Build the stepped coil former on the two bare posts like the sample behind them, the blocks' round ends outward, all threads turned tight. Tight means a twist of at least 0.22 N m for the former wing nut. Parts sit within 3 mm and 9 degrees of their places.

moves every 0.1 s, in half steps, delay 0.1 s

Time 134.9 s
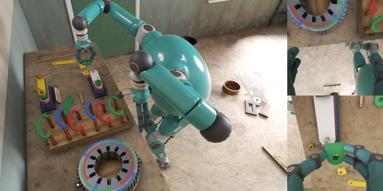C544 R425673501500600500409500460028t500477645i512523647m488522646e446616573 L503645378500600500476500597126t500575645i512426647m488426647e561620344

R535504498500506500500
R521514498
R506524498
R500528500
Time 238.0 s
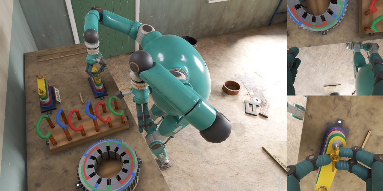C544 R441679474500600493429495430007t500485629i512512631m488506630e435623553 L503645378500600500476500597126t500575645i512426647m488426647e561620344

R501510494
R500514500
R498514501
R500514500
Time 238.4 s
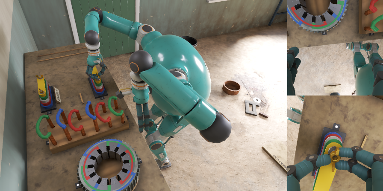C544 R442681473500600490429493430007t500485629i512512631m488506630e434625553 L503645378500600500476500597126t500575645i512426647m488426647e561620344

R500512500
Rm500499500
hold
hold
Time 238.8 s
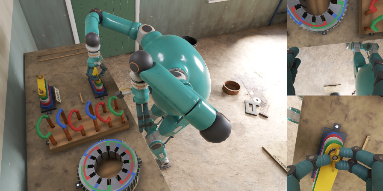C544 R442683473500600490429493430007t500485629i512512631m488506630e434626553 L503645378500600500476500597126t500575645i512426647m488426647e561620344

R500500500504542499500t500506498i500490494m500498500
R502500499506582498500t500507497m500497499e502476484
R501500497508600497500
R501498497507602496500m500497499
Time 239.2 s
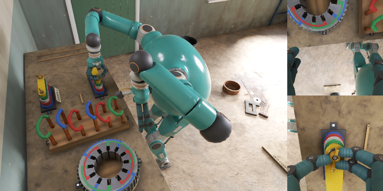C544 R442683473498600495404496471006t500485629i512511631m488506630e434622550 L503645378500600500476500597126t500575645i512426647m488426647e561620344

R501498497505602494500
R502498496505602494500
R501498497502602496500e503484491
R499498496501602497500
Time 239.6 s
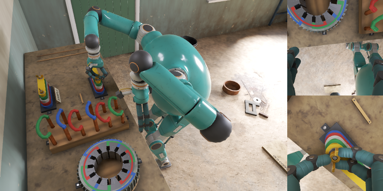C544 R442683473500600500410500545006t500485629i512511631m488506630e434620547 L503645378500600500476500597126t500575645i512426647m488426647e561620344

R499498496500602500500
R498498497498594501500e506482498
R498498497498560501500
R498498497500522500500
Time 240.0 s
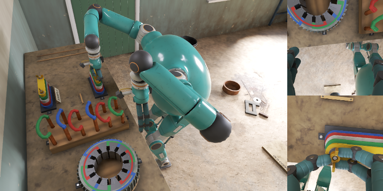C544 R442683473500600500454500589006t500486629i512511631m488506630e435617547 L503645378500600500476500597126t500575645i512426647m488426647e561620344

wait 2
R498496497t500504498i500495497m500498499
Rt500501500i500499500m500499500
Rt500498500i500501500m500501500
R496496498t500497500i500503500m500503500
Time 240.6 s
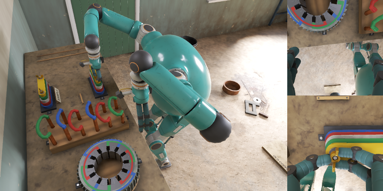C544 R443683472500600500455500589007t500485630i512512631m488506631e435617547 L503645378500600500476500597126t500575645i512426647m488426647e561620344

R497494499t500496499i500504499m500504499
R497494499t500493500i500508499m500513499
R498494501t500486500i500515500m500522499
R495494503t500483505i500521506m500528505
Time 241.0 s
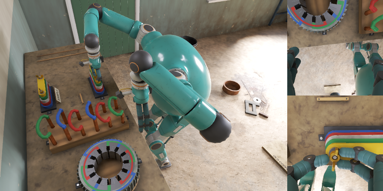C544 R442682472500600500455500589020t500479630i512518631m488515630e435616547 L503645378500600500476500597126t500575645i512426647m488426647e561620344

R485494503500496500500t500483511i500518510m500520510
R477494501500490500500t500487511m500510509
R472498505500488500500i500508506m500506507
R471500510500488500500i500504503
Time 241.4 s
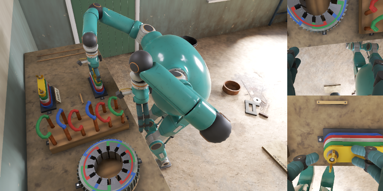C544 R438681473500600500451500587062t500459640i512538640m488538640e435617548 L503645378500600500476500597126t500575645i512426647m488426647e561620344

R472500516500490500500
R477500523500490500500
R482498527500488500500
R488494528500488500500
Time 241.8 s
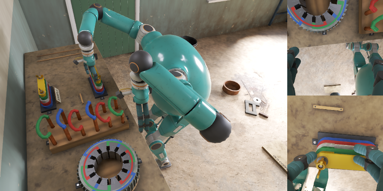C544 R433681477500600500444500583067t500458642i512541642m488541642e436619553 L503645378500600500476500597126t500575645i512426647m488426647e561620344

R500494532500486500500
R512492535500482500500t500503499
R527492530502480499500t500504499e512490525
R543492517502476499500
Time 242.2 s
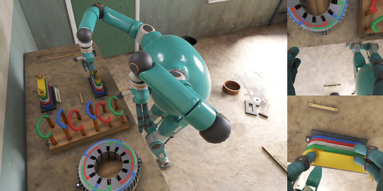C544 R432680483500600500436500577065t500460641i512541642m488541642e438618559 L503645377501600500476500597126t500575645i512426647m488426647e561620344

R537492494500478500500
R528498474502478499500t500497500
R511500459502480499500
R497500453500480500500t500495500
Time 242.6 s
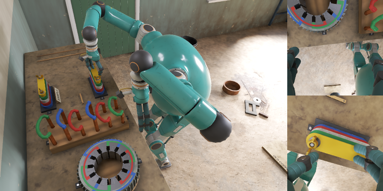C544 R439678481500600500425500566063t500462641i512541642m488541642e437617555 L503645378500600500476500597126t500575645i512426647m488426647e561620344

R481498457498480501500t500495501
R466498468498482501500t500496501
R458500485500482500500t500498501
R458502502500482500500
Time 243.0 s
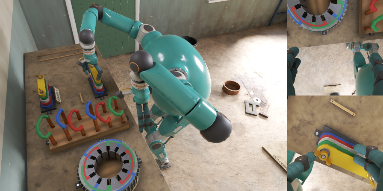C544 R434678473500600500416500554069t500455642i512541642m488541642e435619548 L503645378500600500476500597126t500575645i512426647m488426647e561620344

R466502518500482500500t500502500e503502515
R476500529500482500500t500504500
R494500533500482500500
R513502533500482500500t500506499
